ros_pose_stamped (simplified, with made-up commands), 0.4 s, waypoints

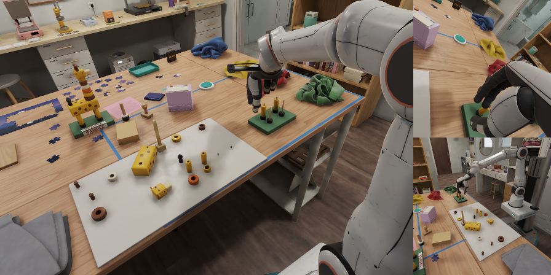R 614 -218 128, 6 -4 -100, 84 -54 7, 27, tips 22 42 177, 34 91 179, 9 90 178, -14 57 93, -31 55 84. Base. Camera 36 286 586, 69 -36 -63, -50 -86 -7
pose: {position: {x: 0.6136, y: -0.2180, z: 0.1276}, orientation: {x: 0.876, y: 0.481, z: 0.019, w: 0.032}}
gripper: {position: 0.0270}
thumb: {thumb_x: 0.0216, thumb_y: 0.0424, thumb_z: 0.1768}
index: {index_x: 0.0338, index_y: 0.0911, index_z: 0.1787}
middle: {middle_x: 0.0091, middle_y: 0.0904, middle_z: 0.1783}
ring: {ring_x: -0.0139, ring_y: 0.0569, ring_z: 0.0935}
little: {little_x: -0.0306, little_y: 0.0553, little_z: 0.0843}
base: {forward: 0.0000, left: 0.0000, turn_left: 0.000}

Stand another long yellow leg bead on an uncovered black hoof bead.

pose: {position: {x: 0.5860, y: -0.0748, z: 0.1095}, orientation: {x: 0.887, y: 0.461, z: 0.014, w: 0.020}}
gripper: {position: 0.0273}
thumb: {thumb_x: 0.0216, thumb_y: 0.0416, thumb_z: 0.1768}
ring: {ring_x: -0.0139, ring_y: 0.0569, ring_z: 0.0936}
little: {little_x: -0.0304, little_y: 0.0552, little_z: 0.0842}
base: {forward: 0.0001, left: 0.0000, turn_left: 0.000}
